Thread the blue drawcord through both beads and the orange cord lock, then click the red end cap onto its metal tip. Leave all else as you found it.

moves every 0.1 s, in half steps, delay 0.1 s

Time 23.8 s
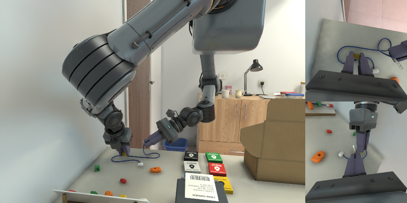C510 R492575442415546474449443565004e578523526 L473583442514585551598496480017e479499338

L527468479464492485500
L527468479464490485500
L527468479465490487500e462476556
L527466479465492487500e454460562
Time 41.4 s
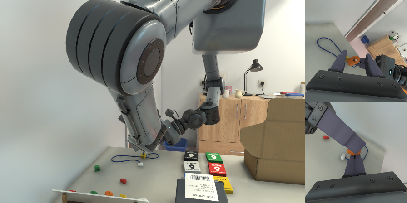C510 R493576440413546482460456580004e582525518 L490567437489539591579447532053e491492315

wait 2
L499500498500500500460
L500500500500500500460
L500500500500500500460
hold
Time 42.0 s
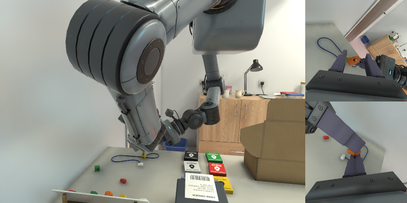C510 R493576440413546482460456580004e582525518 L490567437489539591579447532044e491492315

L500500500500500500463
hold
hold
hold
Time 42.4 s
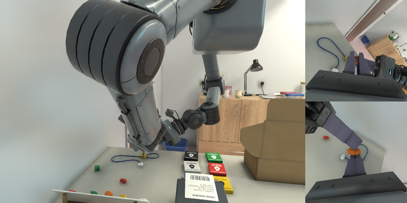C510 R493576440413546482460456580004e582525518 L490567437489539591579447532013e491492315

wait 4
R500500500500500500540
R500500500500500500540
R500500500500500500540
R500500500500500500540
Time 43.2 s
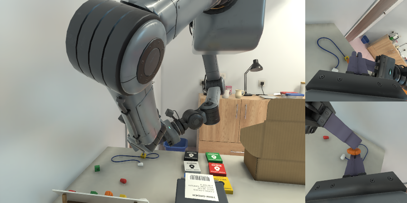C510 R493576440413546482460456580003e582525518 L490567437489539591579447531004e491492315

R500500500500500500540
R500500500500500500537
hold
hold
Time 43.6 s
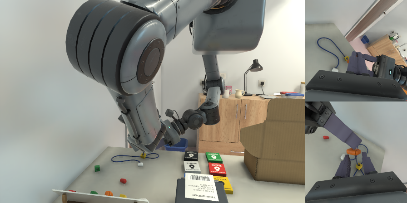C510 R493576440413546482460456580042e582525518 L490567437489539591579447532004e491492315

hold
hold
hold
hold
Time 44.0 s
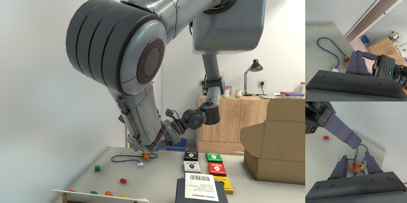C510 R493576440413546482460456580050e582525518 L490567437489539591579447532004e491492315

hold
hold
hold
hold
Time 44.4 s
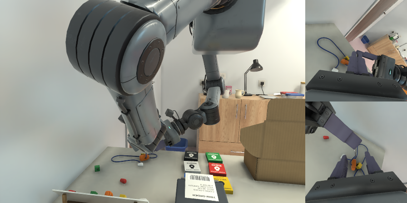C510 R493576440413546482460456580050e582525518 L490567437489539591579447532004e491492315

hold
R500500500500500500460
R500500500500500500460
R500500500500500500460
R500500500500500500460
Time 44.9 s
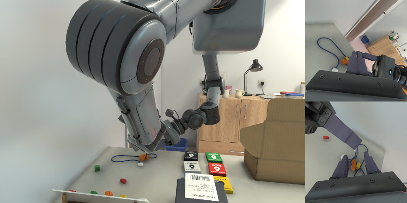C510 R493576440413546482460456580038e582525518 L490567437489539591579447532004e491492315

R500500500500500500470
hold
hold
hold
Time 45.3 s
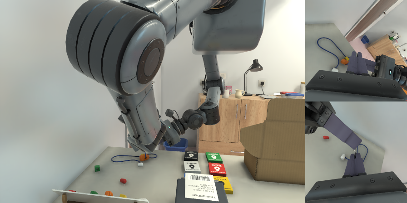C510 R493576440413546482460456580004e582525518 L490567437489539591579447532004e491492315

hold
hold
L500500500500500500528
hold
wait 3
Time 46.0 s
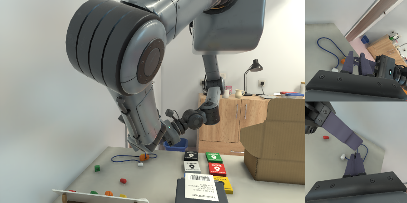C510 R493576440413546482460456580003e582525518 L490567437489539591579447532026e491492315

hold
L495494494
L488482484497500500500
R499500498501496502500 L473484475489500506500
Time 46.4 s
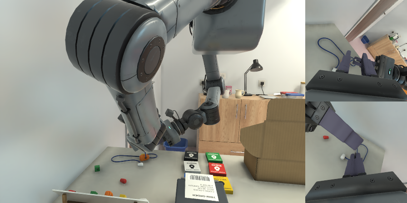C510 R493576440413546482460456580003e582525518 L489566436490539591579447532032e491491314

R497500500504492502500 L455504471478502514500
R494498502505484504500 L442520473470502517500
R491498504508474507500e467488553 L436528475467502520500
R491498504510468507500 L439530476467502520500
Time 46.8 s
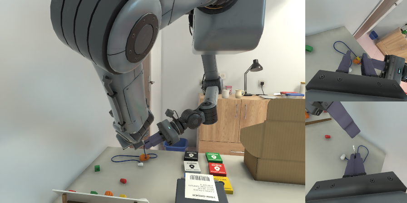C510 R492576440414544476454452575003e581524521 L479568430485553583584462539032e489485312

R491498504510466507500 L439530476467502520500e471484515
R491498502509466508500 L439530473467502520500e470484517
R491498502510466510500 L439528473467502520500
R494498502508470507500 L439526476467502520500
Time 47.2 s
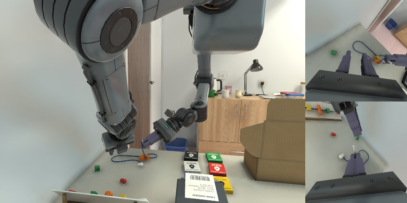C510 R490575441419542458441443557003e572520534 L465574424477569568589486544032e484481314

R497500502505478504500 L441526475467502520500
R498500501504488502500 L448522477472502516500
L462516483480502513500
L480510490488500507500
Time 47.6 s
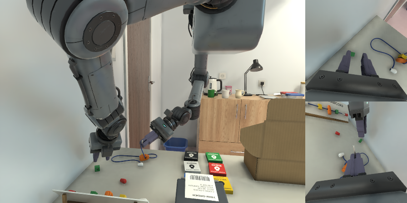C510 R489575441425541449435439546003e567516541 L453579419468579553590507543032e479480319

L494504495
hold
L500500500
hold
hold
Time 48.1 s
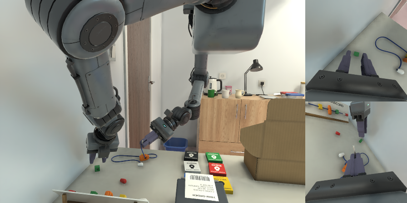C510 R489575441425541449435439546003e567516541 L451580418467580550590511543032e478480320

hold
L501502502
hold
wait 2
L500508503
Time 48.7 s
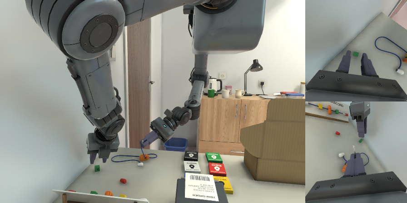C510 R489575441425541449435439546003e567516541 L452580419467580550590511543032e478480321

L498516504501502502500
L494528509
L493538510498504501500
L493532510
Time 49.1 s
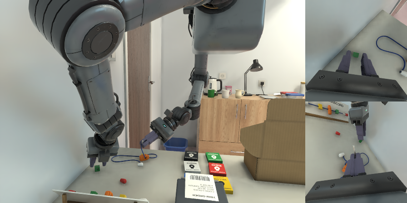C510 R489575441425541449435439546003e567516541 L451585420467580550590511542032e477483322

L498520507
L500510503
hold
hold
